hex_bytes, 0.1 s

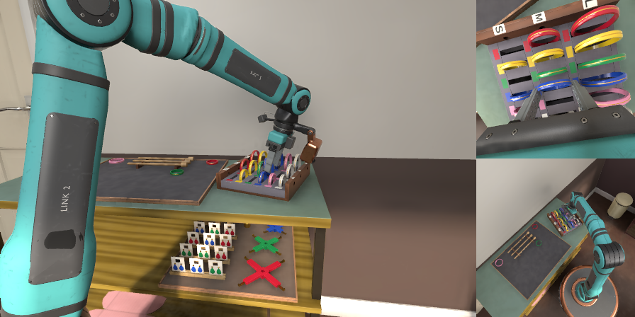R 104 254 825, -25 96 14, 47 0 88, 61. Camera 314, -1 27 96, 100 3 0

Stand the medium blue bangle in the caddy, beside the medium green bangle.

7EF7FC80B7FF7677FF773
